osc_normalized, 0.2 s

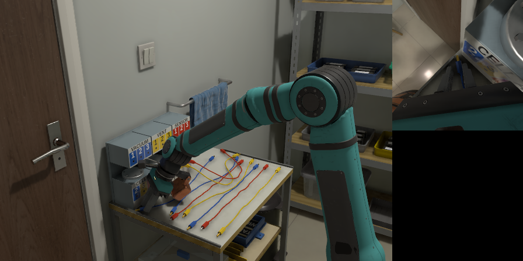R 733 223 20, 22 48 -85, 96 -27 9, 23. Base. Camera -283 763 769, 74 -55 -39, -61 -79 -2

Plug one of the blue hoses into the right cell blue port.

[0.000, 0.000, 0.000, 0.000, 0.000, 0.000, 0.57, 0.000, 0.000, 0.000]
